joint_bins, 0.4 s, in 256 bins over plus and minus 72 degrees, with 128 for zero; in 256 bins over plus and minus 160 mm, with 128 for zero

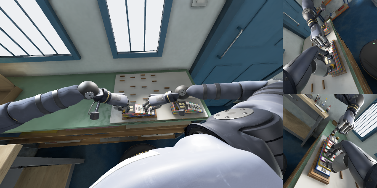R joints 26 80 -64 129 109 -19 -60, 335 -172 62, 12 32 -94, 31 89 34, 16, tips 15 32 124, 24 62 125, 6 62 125, -10 40 66, -21 39 59. L joints 77 32 -93 115 89 -51 -22, 367 -26 110, 0 -1 -100, 19 98 -1, 0, tips 10 -39 123, 25 -60 125, 7 -44 69, -10 -41 63, -21 -40 57. Torso joints 697. Base. Head -23 55. Camera 114 -28 598, 53 -22 -82, -39 -92 0

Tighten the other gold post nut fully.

128 128 128 128 127 128 129 44 128 128 128 128 128 128 129 127 128 128 128 128 128 128 128 128 128 128 129 128 128 128 13 133 124 127 126 128 128 128 128 128 128 128 128 128 128 128 128 128 128 128 128 128
